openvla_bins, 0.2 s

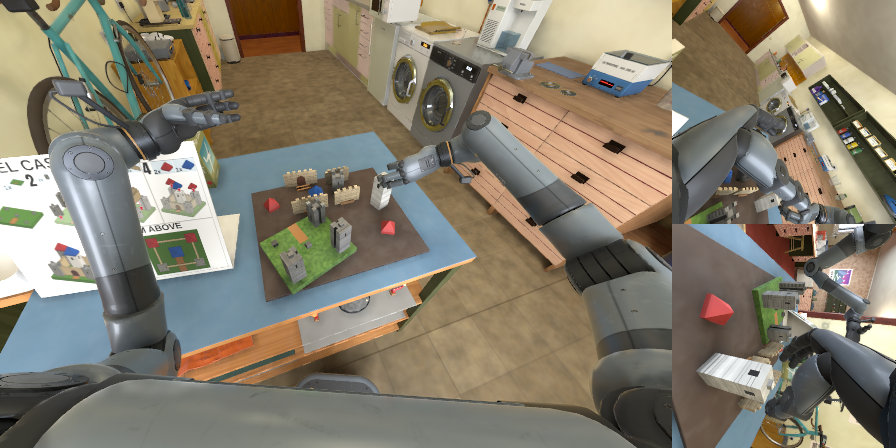R 167 -146 670, -50 -10 86, -78 48 -39, 61, tips 16 8 123, 27 86 124, 6 85 124, -13 40 67. L -210 -219 425, 98 -19 11, 21 67 -72, 96, tips 17 13 122, 29 -106 123, 6 -107 125, -18 -107 121. Base. Head 3 52. Camera 591, 0 -62 -78

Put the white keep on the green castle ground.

128 128 129 128 128 128 162 128 128 128 128 128 128 128 128 128 128 128 128 128 128 128 128 128 128 255 128 128 128 128 128 128 128 128 128 128 128 128 128 128 128 128 128
